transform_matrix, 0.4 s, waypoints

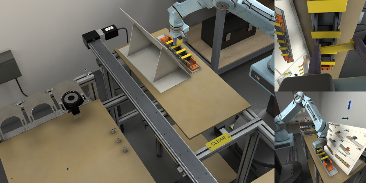R 409 -443 72, 5 1 -100, -99 -16 -5, 58. Base. Camera 1260 767 1272, -30 -62 -73, -86 50 -7
matrix: 0.161 -0.986 0.046 0.409 -0.987 -0.161 0.009 -0.443 -0.001 -0.046 -0.999 0.072; gripper: 0.058
base: 0.000 0.000 0.000

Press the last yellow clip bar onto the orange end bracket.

matrix: -0.001 -0.998 0.058 0.421 -1.000 0.001 -0.001 -0.547 0.001 -0.058 -0.998 0.065; gripper: 0.049
